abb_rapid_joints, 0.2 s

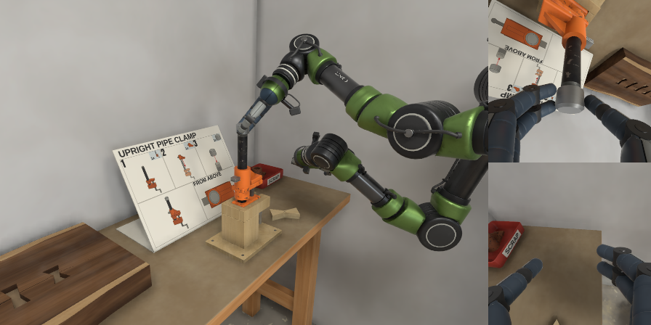R joints 6 9 120 -52 -83 154, 473 -463 160, -27 -80 -53, -95 32 -1, 66, tips 0 -42 146, 12 41 147, -12 41 147. L joints -48 74 44 -58 -111 -60, 688 -241 343, 61 -7 -79, 11 99 0, 33, tips 0 26 145, 12 -24 146, -12 -23 147. Torso joints 495. Base. Camera 611 558 528, 9 -94 -33, -100 -10 1
T_ROB_R: MoveAbsJ [5.7,8.9,120.3,-51.7,-82.9,154.1], vmax, fine, tool0;
T_ROB_R: g_MoveTo 65.9;
T_ROB_R: Set_thumb [0.0,-42.1,145.6];
T_ROB_R: Set_index [11.5,40.9,146.8];
T_ROB_R: Set_middle [-11.5,41.0,146.5];
T_ROB_L: MoveAbsJ [-48.2,74.4,43.9,-57.8,-110.7,-59.7], vmax, fine, tool0;
T_ROB_L: g_MoveTo 32.6;
T_ROB_L: Set_thumb [0.0,26.1,145.3];
T_ROB_L: Set_index [11.5,-24.2,146.2];
T_ROB_L: Set_middle [-11.5,-23.0,146.5];
Set_torso [495.1];
Set_base [0.0,0.0,0.0];

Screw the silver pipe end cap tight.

T_ROB_R: g_MoveTo 66.4;
T_ROB_R: Set_thumb [0.0,-42.3,145.6];
T_ROB_R: Set_index [11.5,41.8,146.8];
T_ROB_R: Set_middle [-11.5,41.8,146.6];
T_ROB_L: MoveAbsJ [-48.2,74.7,43.3,-57.7,-110.5,-59.4], vmax, fine, tool0;
T_ROB_L: g_MoveTo 25.0;
T_ROB_L: Set_thumb [0.0,18.4,143.3];
T_ROB_L: Set_index [11.5,-19.1,145.2];
T_ROB_L: Set_middle [-11.5,-18.1,145.1];
